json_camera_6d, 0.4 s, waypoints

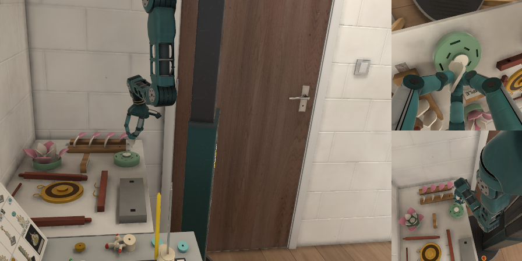R -287 26 1649, -25 97 1, -45 -10 -89, 0, tips 0 -13 151, 5 3 151, -5 3 152. Base. Camera 699, 7 -94 -33
{"arm": {"position": [-0.287, 0.026, 1.649], "rotation": [0.860, 0.223, -0.459, -0.447, -0.102, -0.888], "gripper": 0.000, "thumb": [0.000, -0.013, 0.151], "index": [0.005, 0.003, 0.151], "middle": [-0.005, 0.003, 0.152]}, "base": [0.000, 0.000, 0.000]}

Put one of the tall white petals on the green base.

{"arm": {"position": [-0.292, 0.071, 1.661], "rotation": [0.863, 0.229, -0.450, -0.439, -0.100, -0.893], "gripper": 0.044, "thumb": [0.000, 0.018, 0.129], "index": [-0.030, -0.017, 0.114], "middle": [0.033, -0.019, 0.112]}, "base": [0.000, 0.000, 0.000]}
